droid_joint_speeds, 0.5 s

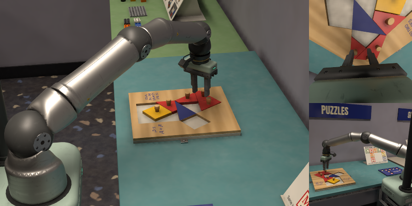R joints -41 67 14 43 -14 67 5, 551 519 65, 4 4 -100, -72 70 0, 40. Torso joints 519. Base. Camera 264 -1077 913, 7 87 -48, 99 -9 -3

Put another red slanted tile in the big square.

[0.02, 0.15, 0.00, -0.30, 0.00, 0.12, -0.09, 0.63, 0.000, 0.000, 0.000, 0.000]
